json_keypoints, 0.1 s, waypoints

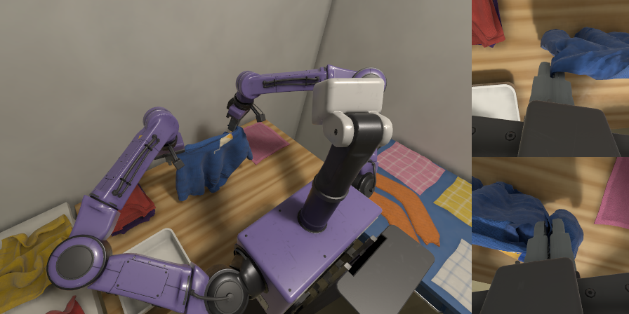R 515 -110 295, 27 12 -95, 38 -92 -1, 7. L 498 162 294, 29 -7 -96, -26 -97 0, 3. Base. Camera -42 302 865, 54 -42 -73, -60 -80 1
{"right": {"points": [482.2, -124.6, 409.2, 509.8, -97.8, 294.8, 520.0, -122.6, 294.6]}, "left": {"points": [463.5, 171.1, 408.4, 494.9, 151.2, 293.7, 500.8, 173.4, 293.8]}, "base": [0.0, 0.0, 0.000]}

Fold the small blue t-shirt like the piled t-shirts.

{"right": {"points": [457.5, -127.0, 366.1, 482.6, -103.3, 250.6, 492.1, -126.3, 250.6]}, "left": {"points": [433.6, 171.3, 363.2, 469.7, 151.8, 250.0, 474.8, 171.2, 250.1]}, "base": [0.1, 0.0, 0.000]}
